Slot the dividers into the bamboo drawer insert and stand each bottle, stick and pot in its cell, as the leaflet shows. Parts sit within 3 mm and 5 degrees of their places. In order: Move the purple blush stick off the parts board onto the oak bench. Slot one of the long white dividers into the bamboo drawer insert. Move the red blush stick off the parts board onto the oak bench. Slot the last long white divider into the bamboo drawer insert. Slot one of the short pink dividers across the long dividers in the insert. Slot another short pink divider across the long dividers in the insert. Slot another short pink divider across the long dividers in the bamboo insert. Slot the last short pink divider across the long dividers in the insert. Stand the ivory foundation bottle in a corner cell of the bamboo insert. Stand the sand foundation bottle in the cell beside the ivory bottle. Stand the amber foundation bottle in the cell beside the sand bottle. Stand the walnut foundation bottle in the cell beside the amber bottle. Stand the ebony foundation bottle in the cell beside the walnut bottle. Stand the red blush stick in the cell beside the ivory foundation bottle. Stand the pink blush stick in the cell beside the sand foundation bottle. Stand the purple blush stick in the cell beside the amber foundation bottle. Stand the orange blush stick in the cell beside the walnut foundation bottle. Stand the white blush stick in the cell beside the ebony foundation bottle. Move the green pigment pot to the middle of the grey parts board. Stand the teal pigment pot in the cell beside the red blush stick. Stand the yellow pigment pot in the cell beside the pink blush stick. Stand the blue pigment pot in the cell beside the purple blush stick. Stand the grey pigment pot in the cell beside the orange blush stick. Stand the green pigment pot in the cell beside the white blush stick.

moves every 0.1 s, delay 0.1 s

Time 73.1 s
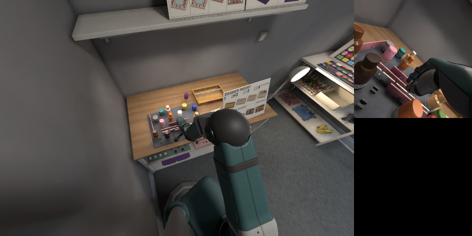C558 R502691353494597523470476592001t515538624i524555626m506555625e527565283 E553558

R500516499
R500512499
R500508500
R500506500
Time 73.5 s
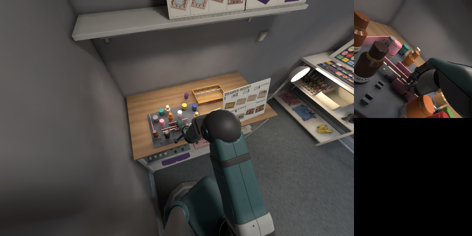C558 R502698353494597523470476592001t515538624i524555626m506555625e526570287 E553558

R500503500
hold
hold
R495503498500500501500
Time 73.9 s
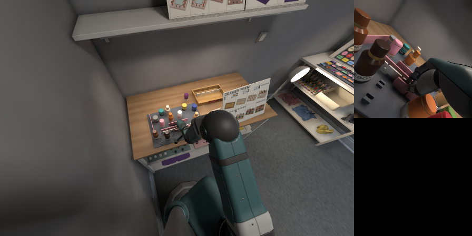C558 R502699354494597524470476592001t515538624i523555625m506555625e526572288 E553558

R489504496499499502500
R486504495498499502500i501501500
R485504494498499502500
R485504494499499503500
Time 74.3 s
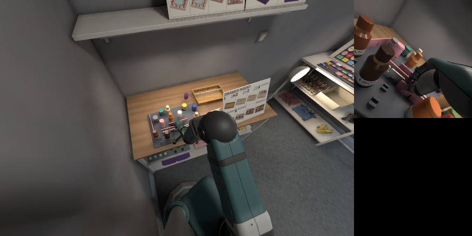C558 R498699353491597523470475592001t515538624i523554625m506555625e524572287 E553558

R485501495499499503500
R488500495499499502500
R491500497
R494500498500500501500
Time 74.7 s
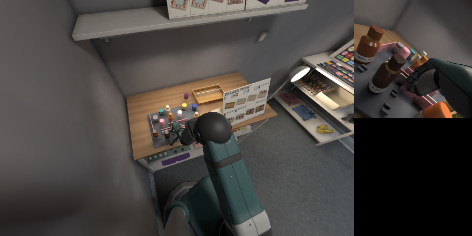C558 R492700350488597521470476592002t515538624i524556625m506555625e521573287 E553558

R496500499500500501500
R498500499m500501501
hold
hold
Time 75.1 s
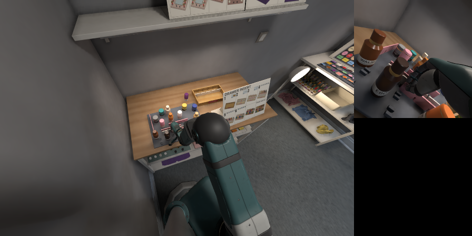C558 R490700350487597521470476592002t515538624i524556625m506555625e520573286 E553558

Rt500498500i499502500m500503500
Rm500504500
Rt500498500
Rm500504501
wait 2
R499499501m501504502
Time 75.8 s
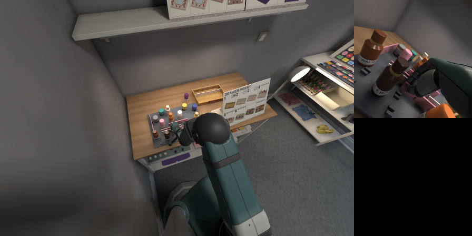C558 R490700349487597521470476592006t515536624i523557625m506557624e520573286 E553558

R499497501
R499493500m501505502
R500490499
R500486500m500499500
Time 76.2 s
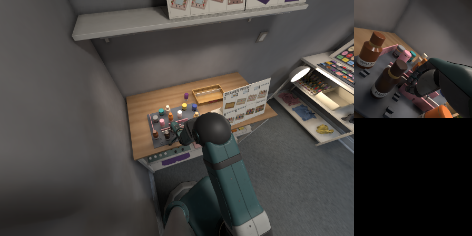C558 R490698349487597521470476592008t515536624i523557625m507560626e520572285 E553558

R500480500m499497499
R500476500
R500479499
R500485500
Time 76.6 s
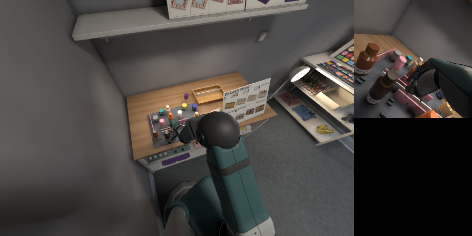C558 R490689350487597521470475592007t515536624i523558625m506558625e522565282 E553558

R500492500
R500496500
R500498500
hold
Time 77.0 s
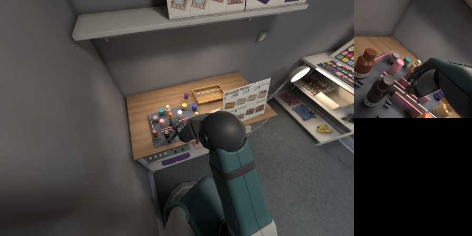C558 R490686350487597521470475592006t515536624i523558625m506558625e523562279 E553558

hold
hold
R509497505498502499500t500488500i500512500m500512500
R519494511497503498500t500480500i500517500m500519500
R529490517496504496500t500483500i500517500
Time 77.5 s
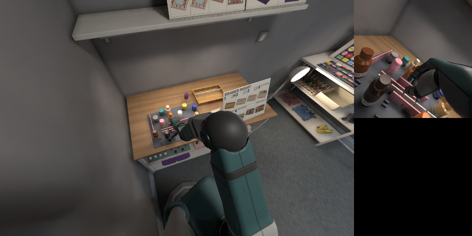C558 R493685351488597520471478593018t515530625i523564625m506564625e524561279 E553558

R537488522495505495500
R541487524494506495500
R543487525493506495500
R543486525493506495500
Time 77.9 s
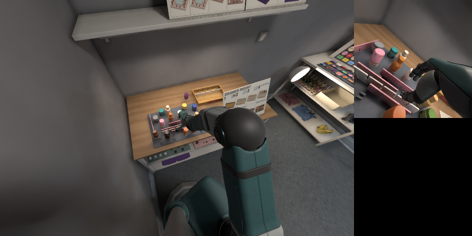C558 R508680360496599512477487597044t515517624i523577625m506577625e531558279 E553558

R543487525494505496500
R541494524494505496500
R536502520494504497500
R523509512497502498500
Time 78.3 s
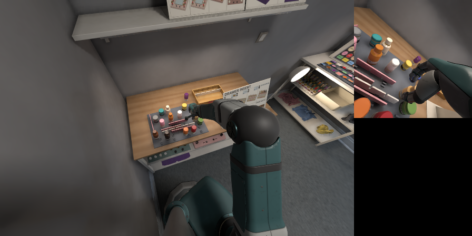C558 R526677370502600502484498599045t515516624i523577625m506577625e539559281 E553558

R509513504
R502510501
R501505500
R501502500500500500500
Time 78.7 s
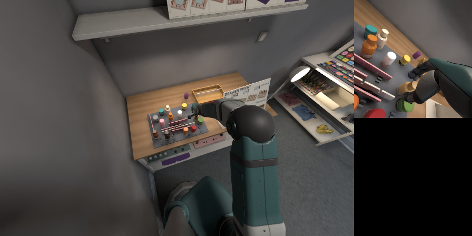C558 R530681372504600501485500599045t515516624i523577625m506577625e541563285 E553558

hold
hold
R499496491
R499493481500501501500
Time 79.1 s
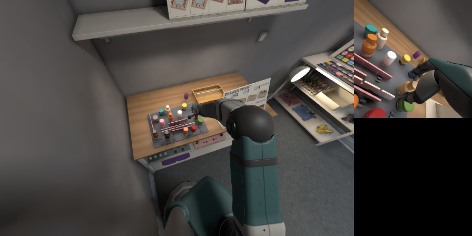C558 R530681372504600500485500599045t515516624i523577625m506577625e541563285 E553558

R498489469500501502500
R497488462500501502500
R497493461499502502500
R497501465499501502500
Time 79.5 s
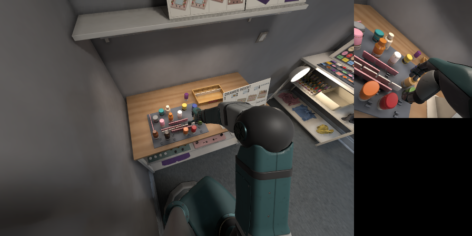C558 R529677358501600501487499599045t515516624i523577625m506577625e541555278 E553558

R498508479
R499512493
R499510500
R499505501
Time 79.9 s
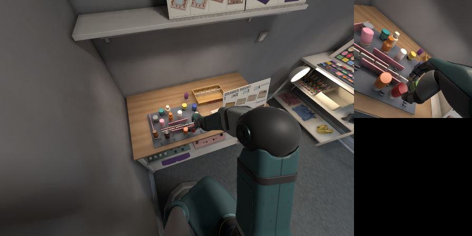C558 R528680351500600500488500599045t515516624i523577625m506577625e541553276 E553558

R500502500
hold
hold
hold
R500506499
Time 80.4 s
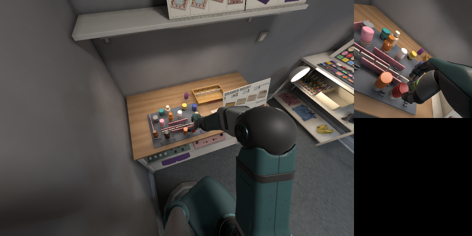C558 R528681351500600500488500599045t515516624i523577625m506577625e541554276 E553558

R501513500
R501518501
R500519500
R500517499
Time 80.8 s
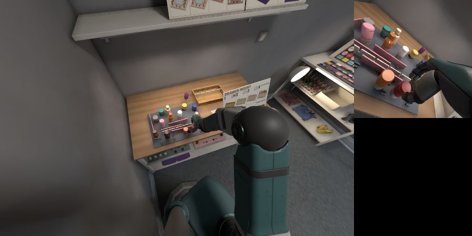C558 R528686351500600500488500599045t515516624i523577625m506577625e540557280 E553558

R500513500
R500507500
hold
hold
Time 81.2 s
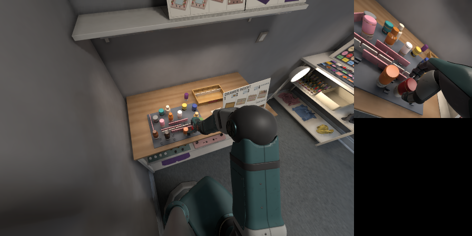C558 R528692351500600500488500599045t515516624i523577625m506577625e540561283 E553558

hold
Rt500506500i500495500m500495500
hold
Rt500506500i500495500m500495500
Rt500505500i500495500m500495500
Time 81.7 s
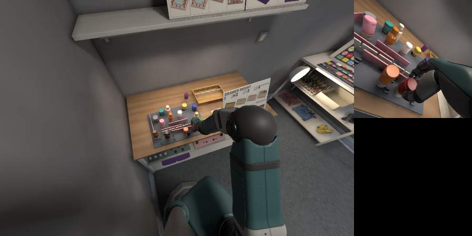C558 R528692351500600500488500599037t515521625i523573625m506573625e540561283 E553558

Rt500505500i500495500m500495500
Rt500499500i500495500m500499500
Rt500504499i500499500m500498499
Rt501509498i500498499m500496498
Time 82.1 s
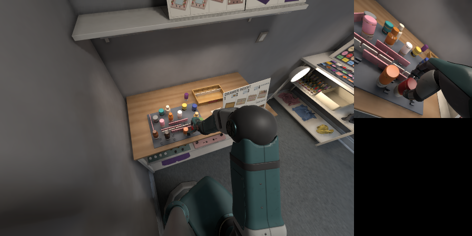C558 R528692351500600500488500599032t515522625i524569626m506570626e540561283 E553558

Rt501515497i499496499m500494498
Rt501514497i499495499
R501498500t501514497i499494499m500493498
R501488500
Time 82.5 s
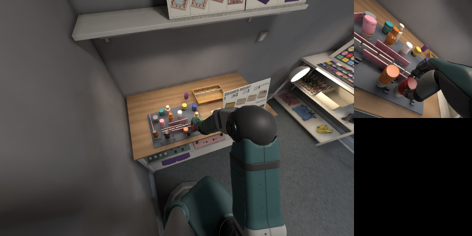C558 R528692351500600500488500599030t515524624i523569625m506570625e540561283 E553558

R500475500
R500460500
R498451500
R491449499500499500500
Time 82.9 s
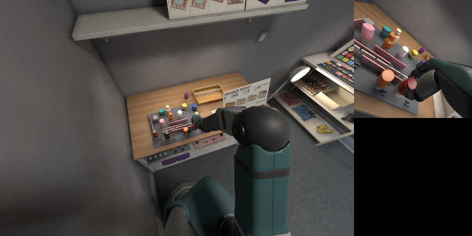C558 R528682351500600500488500599030t515524624i523569626m506570625e541554277 E553558

R480453498499496500500
R465467497499493500500
R453483497500490500500
R447495497500489500500
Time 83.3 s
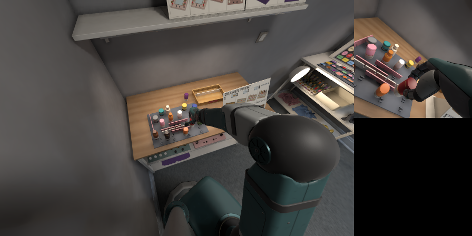C558 R519663350500600500482500598030t515524624i523569626m506570625e539544265 E553558

R445500496500489500500
R444502495500489501500
R443502495500490501500
R443502496500490501500
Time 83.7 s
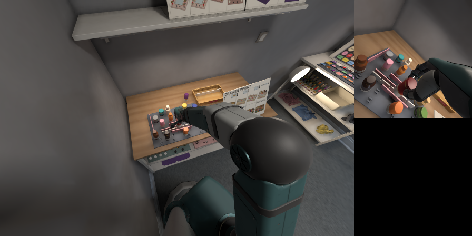C558 R500661349501600500468500595030t515524624i523569626m506570625e531546265 E553558

R444502495500490500500
R444502495500490500500
R444502495500491500500
R444502495500491501500
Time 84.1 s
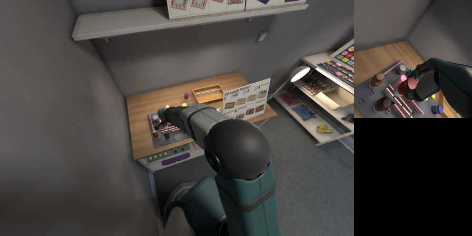C558 R473663347501600500452501588030t515524624i523569626m506570625e521550267 E553558

R444502495501491501500
R444502495501492501500
R445505495500492501500
R451516495500493500500
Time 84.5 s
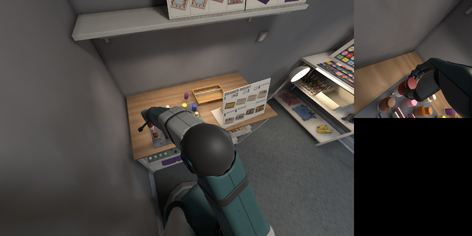C558 R449664345500600500441500581029t515524624i523569626m506570625e510557268 E553558

R459529496500494500500
R474541497
R488546498501499501500
R496537499
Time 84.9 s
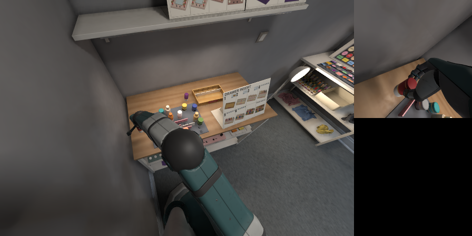C558 R432675344501600499434501575029t515524624i523569626m506570625e500570272 E553558

R499524499
R500513499t500513497i500493498
R501506500500500500500
hold
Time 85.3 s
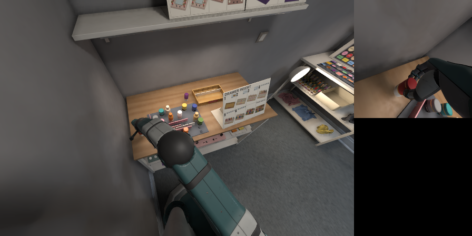C558 R431687344500600500434500575029t515524624i524569625m506570625e497577274 E553558

hold
hold
R501507499501500500500
R501514498501499501500
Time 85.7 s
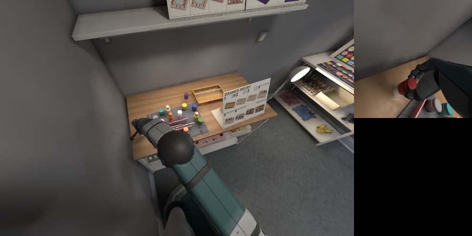C558 R431688344500600500434500575029t515524624i524568625m506570625e497578275 E553558

R501514499
R500510500
R500505500500500500500
R500501499
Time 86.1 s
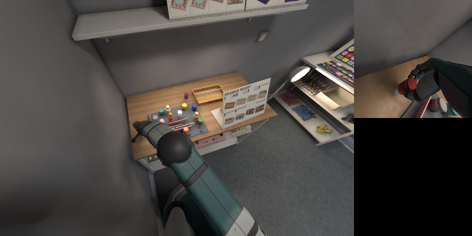C558 R431694344500600501433499575029t515524624i524568625m506570625e496581276 E553558

hold
hold
Rt501510498i499496499m500495499
Rt500503500i500498500m500498500
Rt500499500i500501500m500501500
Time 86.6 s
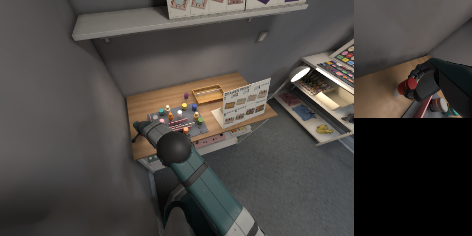C558 R431694343500600501433499575030t515524624i524569625m506570626e496581276 E553558

Rt500497500i500503500m500503500
Rt500495500i500505500m500505500
Rt500493500i500507500m500507500
Rt500495500m500505500
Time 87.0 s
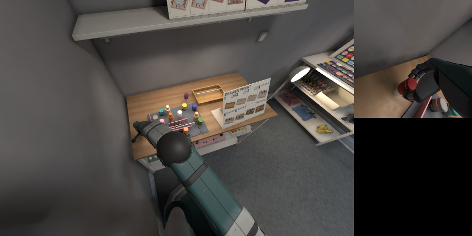C558 R431694343500600501433499575038t515520625i524573625m506574626e496581276 E553558

hold
Ri499501500
hold
Rm500499500
hold
R500498500
R500489500
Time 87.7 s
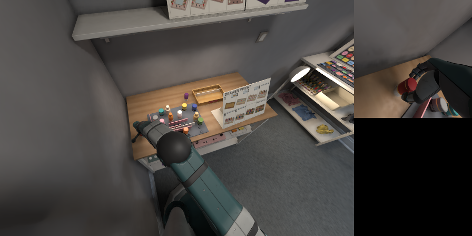C558 R431694343500600501433499575046t515516625i524577625m506577626e496581276 E553558

R501479500
R501477500
R500481500
R500488500
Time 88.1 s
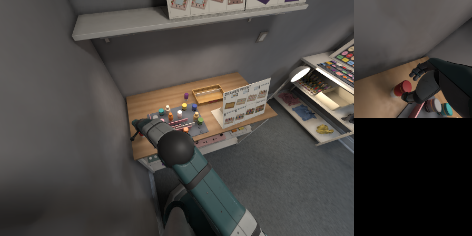C558 R431687344500600501433499575046t515516625i524577625m506577626e497576274 E553558

R500494500
hold
R500499500
hold
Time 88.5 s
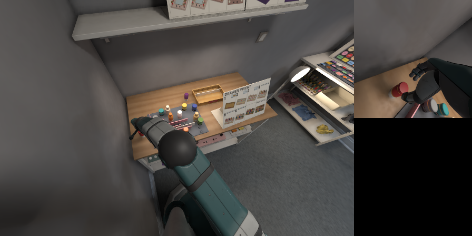C558 R431683344500600501433499575046t515516625i524577625m506577626e498574273 E553558

hold
R506490501t500512500i500488500m500487500
R514482503500501500500
R531485506501503499500t500512500i500487500m500487500
R545494510501504499500t500505500i500494500
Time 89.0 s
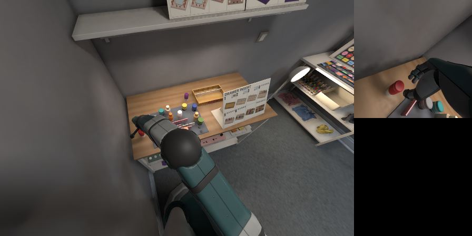C558 R435679345500600502435499576025t515526625i524567626m506566626e500571273 E553558

R553499512501505498500t500504500i500496500
R554500512501506498500t500503499i500498499m500498499
R555500512501506498500t501509498i500495499m500496498
R555500513501506498500t500502500i500499500m500500499
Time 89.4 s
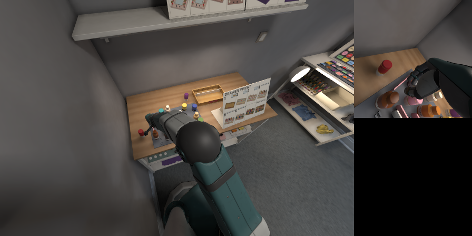C558 R458678349503600504441499581014t515531624i524561625m506561625e509564274 E553558

R555500513501506498500i500501500
R555500513501506497500
R555500513501507498500i500501500
R555500513501507498500t500499500
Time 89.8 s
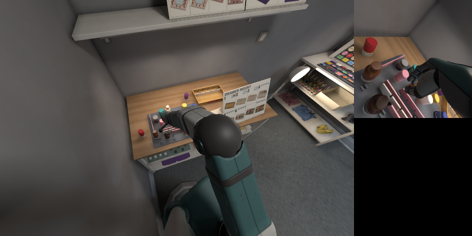C558 R481678355506600505449499586013t515533624i524561625m506561625e519560276 E553558

R555500513501507497500
R555499513500507497500
R555500513500507497500
R555500512501507498500
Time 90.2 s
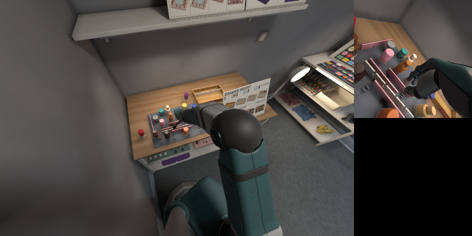C558 R504678360510599505459500591014t515532624i524561625m506561625e529558278 E553558

R555501512501507498500
R551502512500507498500
R533508508500504498500
R514513503
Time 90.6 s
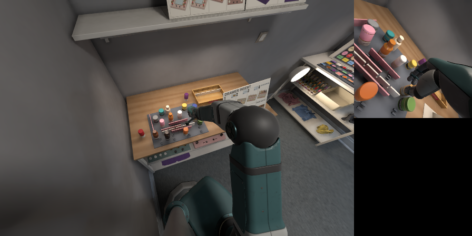C558 R526679366513599504468500595014t515532624i524561625m506561625e538558281 E553558

R505512500
R503506500
hold
R500500500
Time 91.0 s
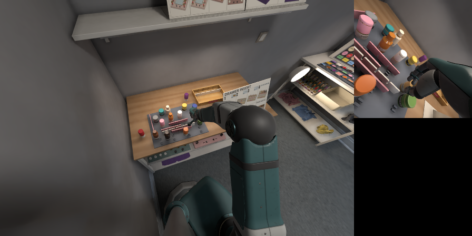C558 R528683366514599505469500595014t515532624i524561625m506561625e540561283 E553558

hold
hold
R499508501
R498517501500501501500
R498525501
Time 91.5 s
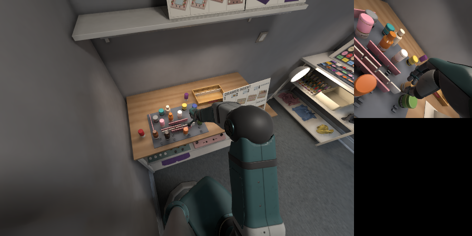C558 R527685366514599504469500595014t515532624i524561625m506561625e539562284 E553558

R499529501
R500528500
R500523500
R500518500
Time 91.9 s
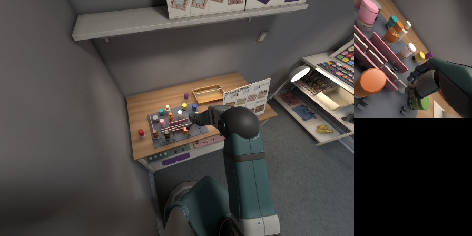C558 R527697366514599504469500595014t515532624i524561625m506561625e539570289 E553558

R500513499
R500507499
hold
hold
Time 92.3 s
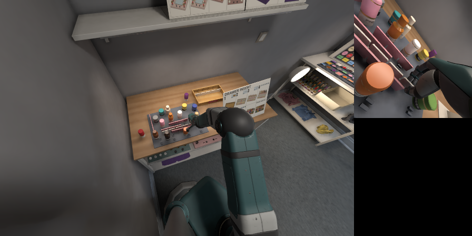C558 R527702366514599504469500595014t515532624i524561625m506561625e538574292 E553558

Rt500505500i500496501m500496501
hold
Rt500505500i500495500m500495500
Rt500505500i500493500m500494500
Rt500505500i500493500m500494500
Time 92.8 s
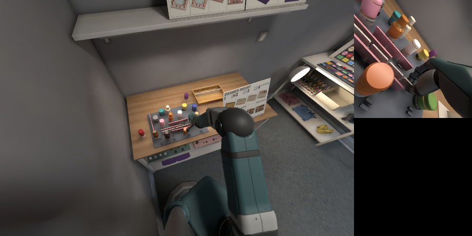C558 R527702366514599504469500595004t515537625i524557626m506556625e538574292 E553558

Rt500501499i500497499m500499499
Rt501507497i499497498m500498498
Rt501515494i498495496m499495496
R500499500t502520492i498494496m499493496
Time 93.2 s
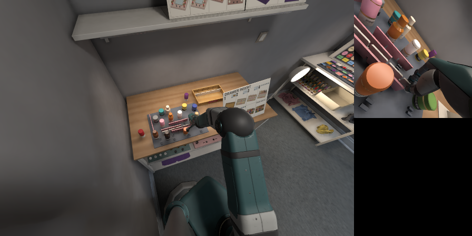C558 R527702366514599504469500595000t515537624i524552626m506553625e538574292 E553558

R500494500t502518493
R500488500i498492497m500492497
R500483500t502517494
R500481500
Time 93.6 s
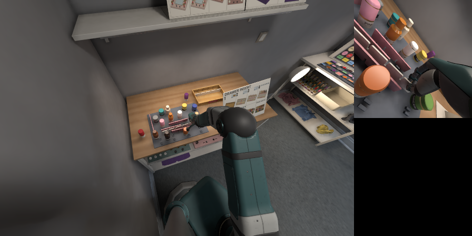C558 R527698366514599505469500595000t515540624i523553626m507554625e538572291 E553558

R500483500
R500488499
R500493500
R500496500
